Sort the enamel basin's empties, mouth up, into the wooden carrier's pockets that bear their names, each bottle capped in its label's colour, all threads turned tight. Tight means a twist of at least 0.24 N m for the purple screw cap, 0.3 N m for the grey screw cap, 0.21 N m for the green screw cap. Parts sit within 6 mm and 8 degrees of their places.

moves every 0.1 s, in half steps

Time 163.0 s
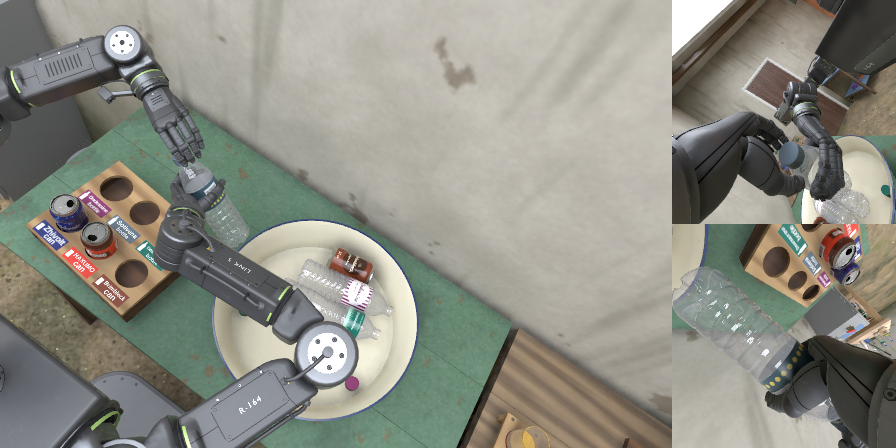C559 R475696380552508585431563536027t516519603i518560604m503558604r489558601l476562592e527676292 L462680382548580464470554578045t513490604i517432605m503432605r489431602l476430591e373677387

L497500495487472508500t500496500i500502500r500502500e471516502
L497500495482460511500t501486499i500507500m500504500e454528499
Rt498521495m500499499 L495500495480456513500t500495500i500503500m500501500e454536499
L495500495477456515500t500503500i500499500e454534497
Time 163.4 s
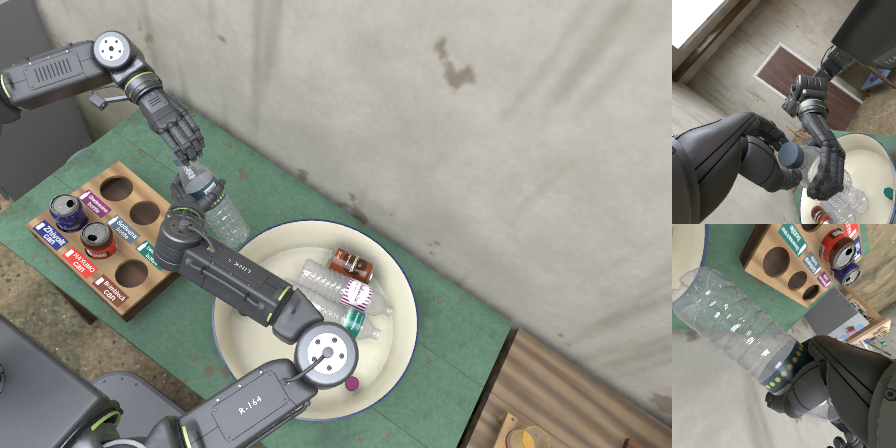C559 R475696380552508585431563536027t515519603i518560604m503557604r489558601l476562592e527676292 L462680382550580466455558568033t513481604i517437605m503434605r489433602l477432591e368680387

L497500493475456516500e456532495
L497500493475456516500
L497500493473458516500
L497498493473458516500
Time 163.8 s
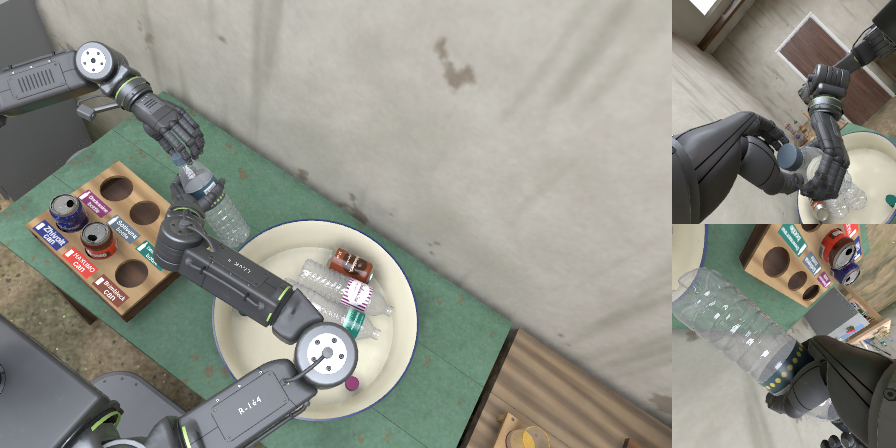C559 R475696380552508585431563536028t514518603i518560604m503557603r489558601l476562592e527676292 L462680382551580467436560548041t513488604i518434605m503434605r489433602l477432591e361684386

Rt498522494i499490498l501496500 L499498494473458516500
L499498494473458516500
L499498494475460516500
L499498494480470511500
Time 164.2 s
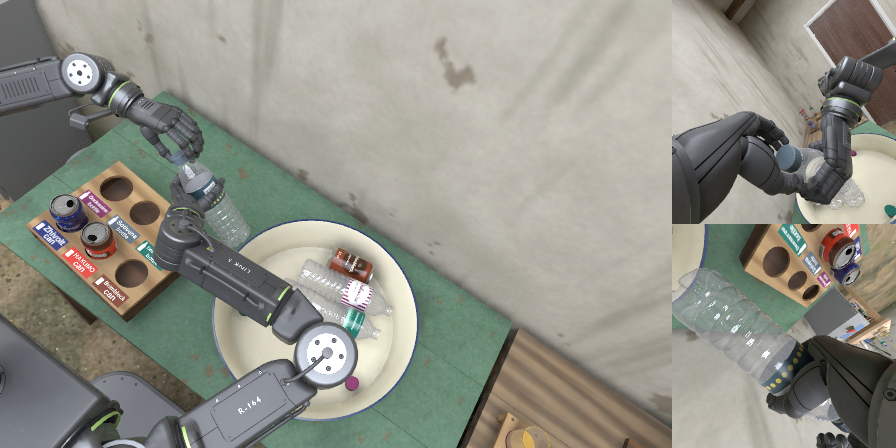C559 R475696380552508585431563536027t514519603i517559604m503557603r489558601l476563592e527676292 L462680381551580467423559524041t513488604i518434605m503434605r489433602l477432591e354682384

hold
hold
hold
L500500498
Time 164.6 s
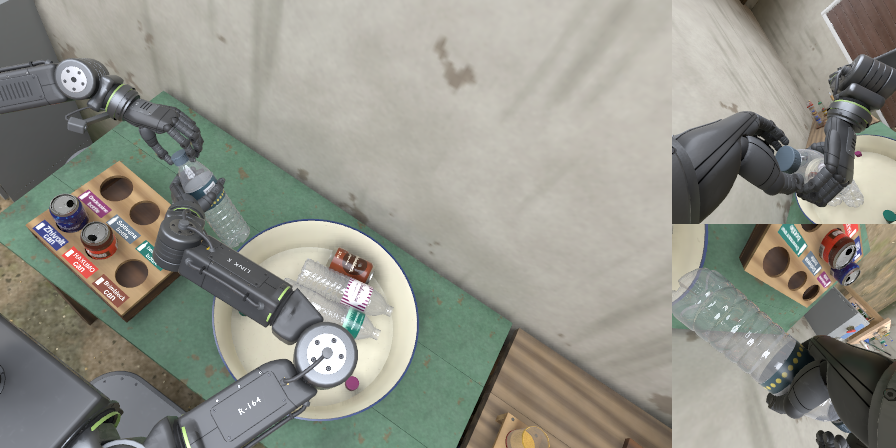C559 R475696380552508585431563536027t513519603i517559604m503557603r489558601l476563592e527676292 L462680381551579467420558514041t513488604i518434605m503434605r489433602l477432591e352681384

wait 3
Rt498522495i500490499l502496500 Lt500497500i500501500m500501500r500502500l500502500
L500500498t501487499i500506500m500503500r500506500l500506500
Lt500495500i500505500m500505500r500505500
Lt500496500i500505500m500505500r500506500l500506500
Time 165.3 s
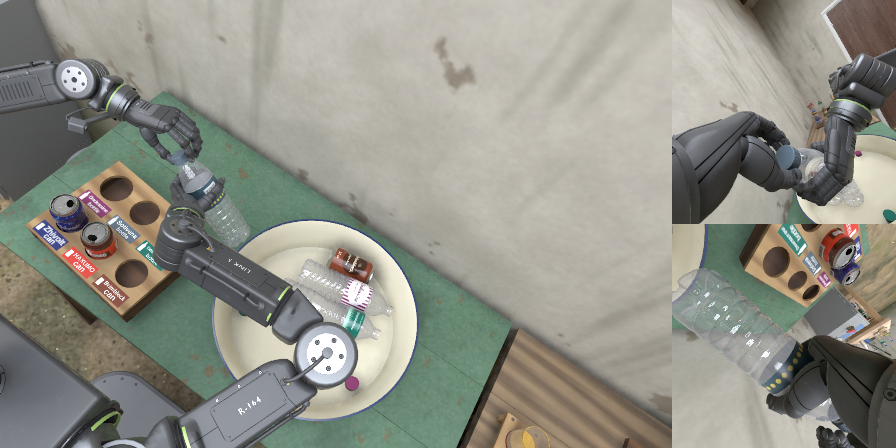C559 R475696380552508585431563536028t513518603i517560604m503557603r489558601l476563592e527676292 L462680381551579467420558514031t513481604i517438605m503436605r489438603l477436591e352681384

Lt499503500i500504500m500505500r500506500l500506500
Li500504500m500505500r500506500l500505500
Li500504500m500505500r500506500l500505500
Li500504500m500505500r500506500l500505500
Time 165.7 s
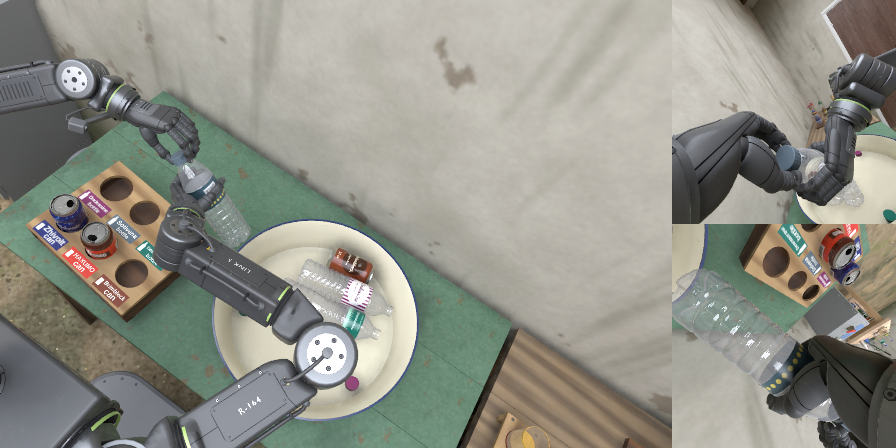C559 R475696380552508585431563536028t513518603i517560604m503557603r489558601l476563592e527676292 L462680381551579467420558514029t512484604i517442605m503443605r489445603l477443591e352681384

Li500499500m500505500r500506500l500504500
Li500499500m500505500r500506500l500504500
Lt501493499i500504499m500501499r500501500
Lt502481496i500510497m500504498
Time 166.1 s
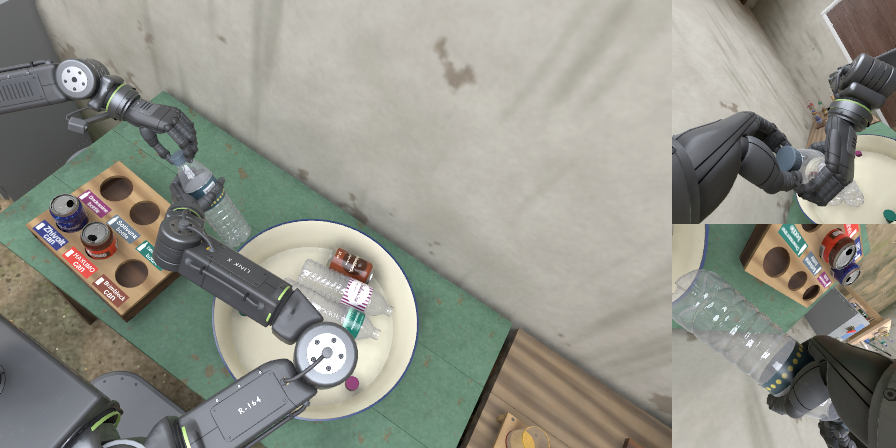C559 R475696380552508585431563536028t512518603i518560604m503557603r489558601l476563592e527676292 L462680381551579467420558514026t513484604i518443605m503446606r489451603l477448591e352681384

Li500510498
L498498498502502500500t501480495i499511497m501506498
L498498498509514495500t502477493i499513496m501507497
L500498498518526491500t502476492i499515495m501508497
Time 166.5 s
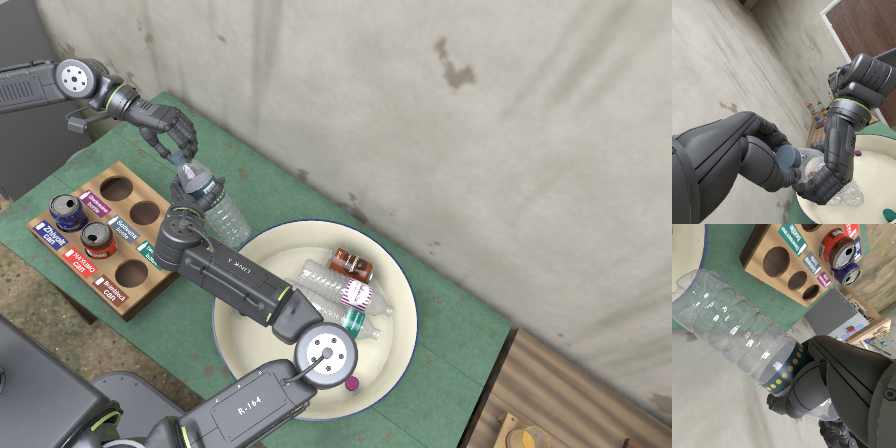C559 R475696380552508585431563536028t512518603i517560604m503557603r489558601l476563592e527676292 L461680381551580467420558516023t513480604i518444605m503446605r489450603l477449591e353681384

L501498496525538486500
L500500498527542482500t500477492
L501498496527542482500t499473490i500517494m500509496
L501498496527542482500t499470488i500520493
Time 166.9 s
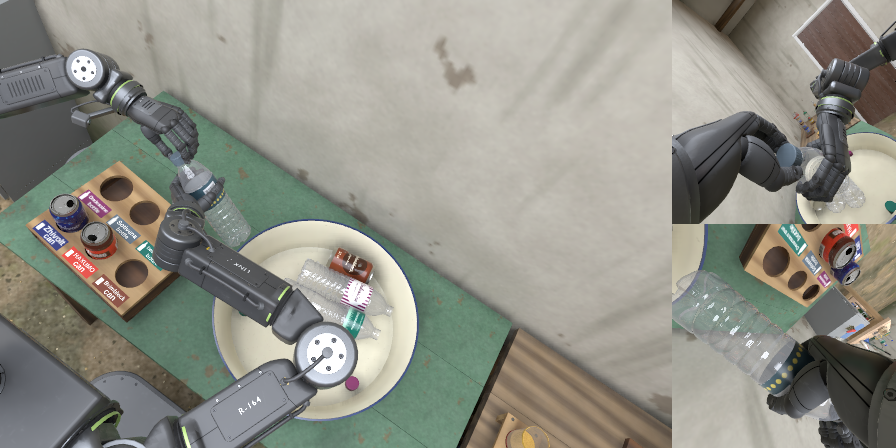C559 R475696380552508585431563536028t512518603i517560604m503557603r489558601l476563592e527676292 L462680381551580467430560539022t516480604i517443605m503447605r489450603l477449591e358684385

L501498496525540484500t499467486i499522492m501509496
L501498496525538484500t497468486
L501498496525538486500t495468486i500523491
L501498496523536485500t493469486
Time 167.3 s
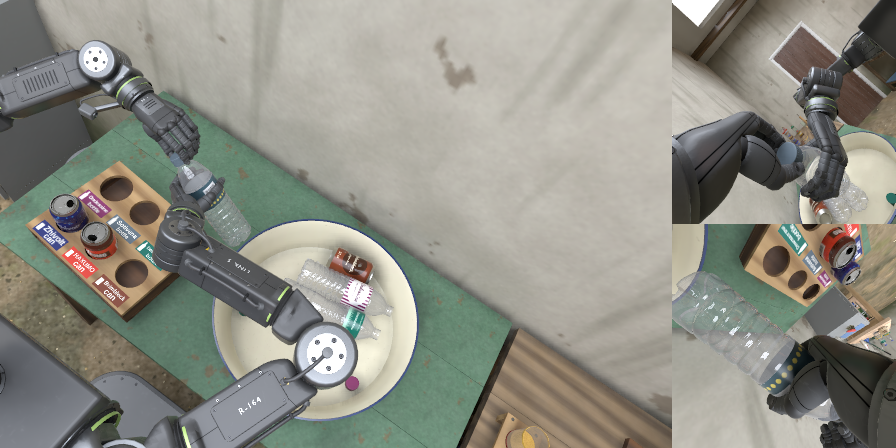C559 R475696380552507585431563537028t512518603i517560604m503557603r489558601l476563592e527676292 L462680381551579467445560559020t520478604i515442605m503448604r489450603l477449591e364686386

L499498496522534487500
L499498496520532487500t490469486m501506497e536494502
L499498496520530489500
L499498496518528489500t486469486i501524491
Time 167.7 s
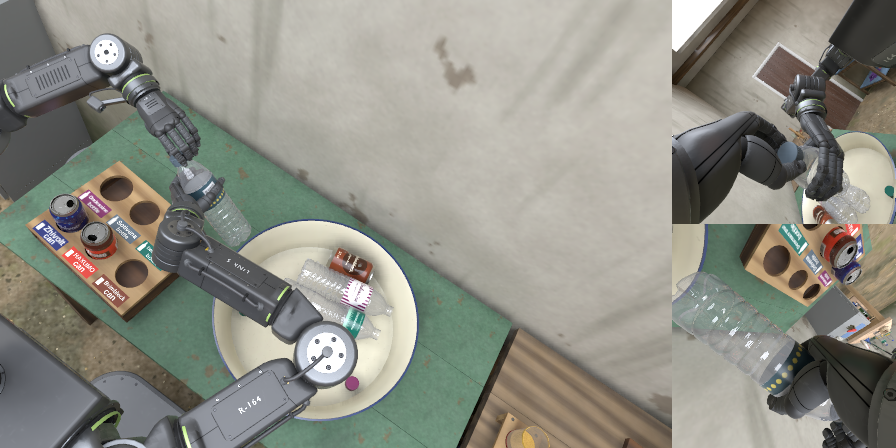C559 R475696380552507585432563537028t512518603i517560604m503557603r489557601l476563592e527676292 L462680381551579467460556572019t523477603i517442605m503449604r489450603l477449591e370686387

L499498496513520492500
L499498496509514495500t484470486
hold
hold
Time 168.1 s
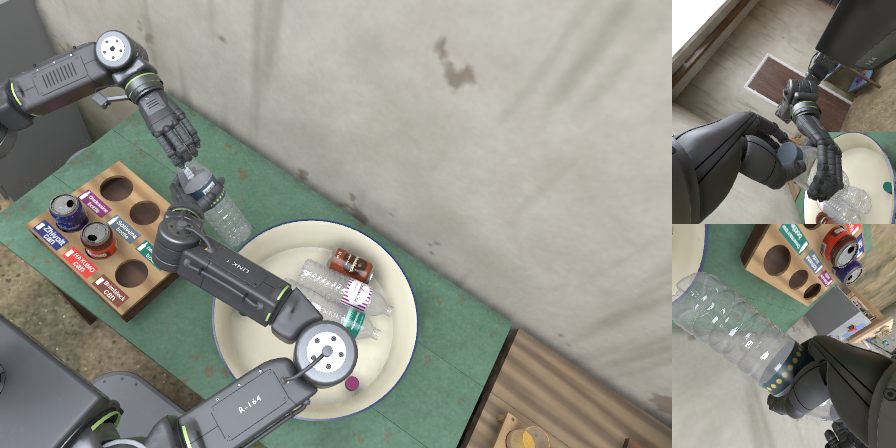C559 R475696380553507585432563537028t512518603i517560604m503557603r489557601l476563592e527676292 L462680381551579467467554578019t523477603i520443606m503449604r489450603l477449591e372686387

hold
hold
Lt491484495i498512497m501503499
Lt501500500i500501500m500501500
Lt500501500i500499500m500499500r500499500l500499500
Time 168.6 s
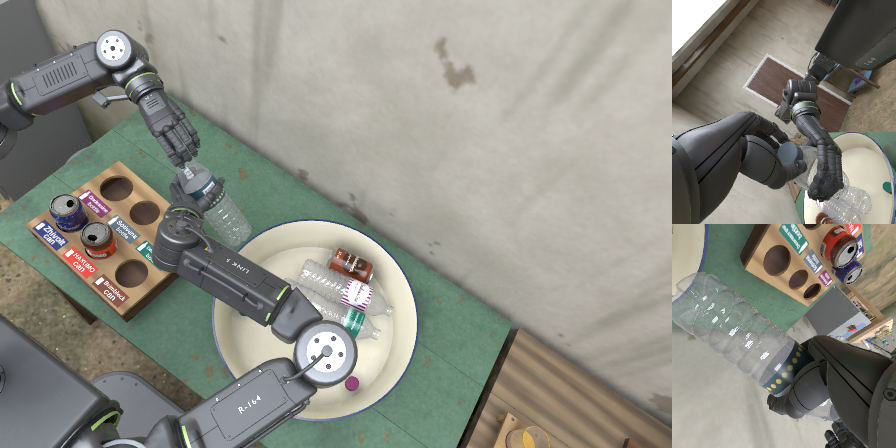C559 R475696380553507585432563537028t512518603i517560604m503557603r489557601l476563592e527676292 L462680381551579467468553578020t524478603i519442606m503449604r489450603l477449591e373685387

Rt500523494r501498500l501496500 Lt498502500i501499500m500498500r500498500l500498500
Lt497502500i501498500m500497500r500497500l500497500
Lt498502500i501498500m500497500r500496500l500496500
Lt494508500i499493499m500488500r500488500l500488500
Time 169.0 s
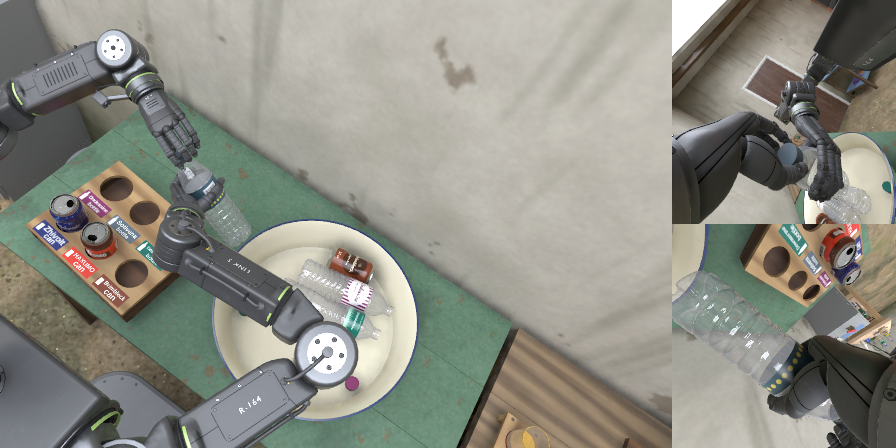C559 R475696380552507585431563536028t512518603i517560604m503558603r490558602l476563592e527676292 L462680381551579467469553579026t523481603i521439606m502446604r489447603l477445591e373685387

Lt492510500i498491499m501483500r500488500l499485500
Lt492507501i498494500m501487501r500489500l500488500
Li498498500m501495501r500493499
Lt497500501m500500501
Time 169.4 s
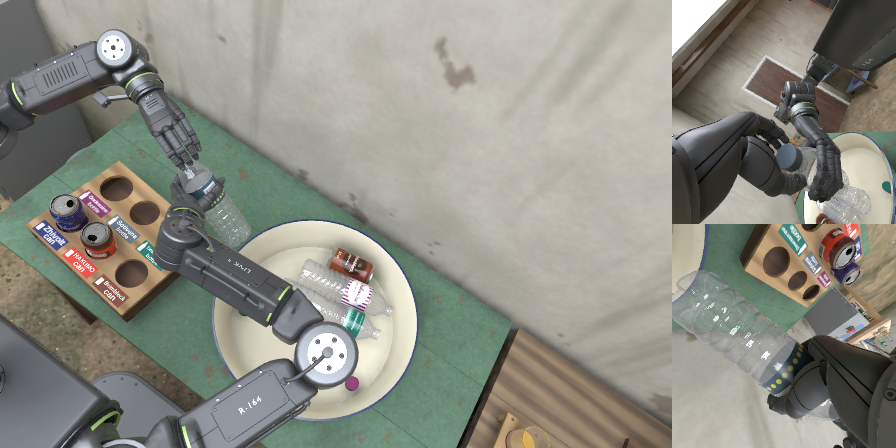C559 R475696380552508585431563536028t512518603i517560604m503558603r490558602l476563592e527676292 L462680381551579467469553579046t515490604i518432605m503430605r489433603l477431592e373685387

Rt501522495
L494490501500494498500t499500500m500501500
L483476505499482496500
R488506510502500502500 L476464508499470492500
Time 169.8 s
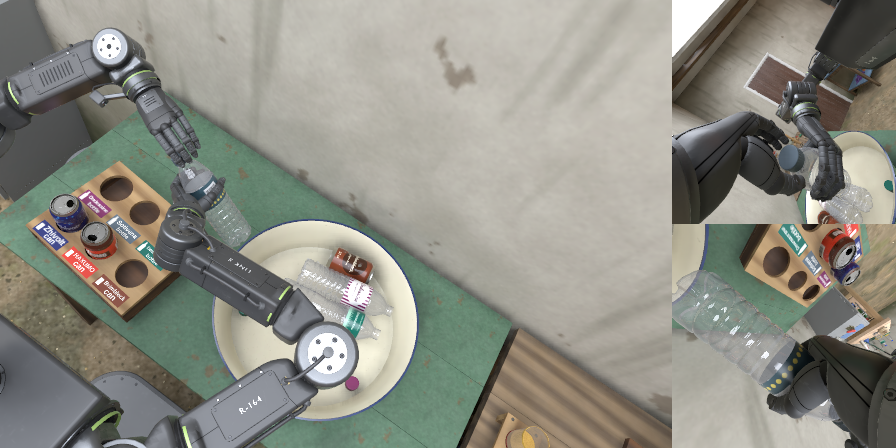C559 R476696380552508585431563536028t513518603i517560604m503558603r490558602l476563592e527676292 L461678382553579469466553577045t513490605i518432605m503432605r489431602l477430592e371685387

R471518532503500509500 L472460510498460489500
R445534552507498517500 L474462508496452487500
R421548564513498530500 L474464508494450487500
R399550565518496539500 L477462504492448487500e416490481
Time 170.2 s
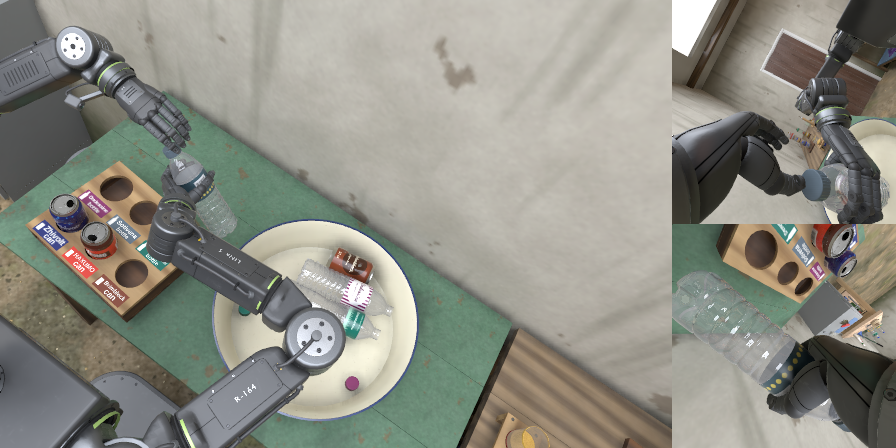C559 R468701388551509586425555538028t513518603i517560604m503558603r490558602l476563592e523681298 L457673384564575482452557566045t513490605i518432605m503432605r489431602l477430592e360685386

R383540559521496546500 L475458502492448489500
R375524551523494548500 L474452498491446493500
R371506545525492548500e424578561 L472448498489446494500
R374504541527490549500 L468442495488448498500
